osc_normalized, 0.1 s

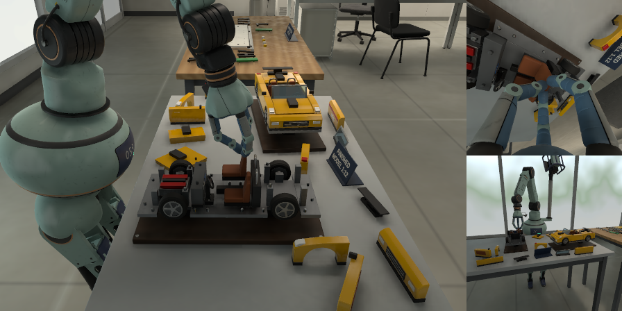R 394 -215 156, 25 0 -97, 97 1 25, 6, tips 0 -3 144, 14 5 145, -14 6 145. Base. Camera 390 -942 550, -2 87 -49, 100 2 0

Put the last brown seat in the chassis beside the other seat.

[0.000, 0.000, 0.000, 0.000, 0.000, 0.000, 1.00, 0.000, -0.003, 0.008, -0.007, 0.007, 0.000, 0.007, 0.008, 0.000, 0.000, 0.000, 0.000]
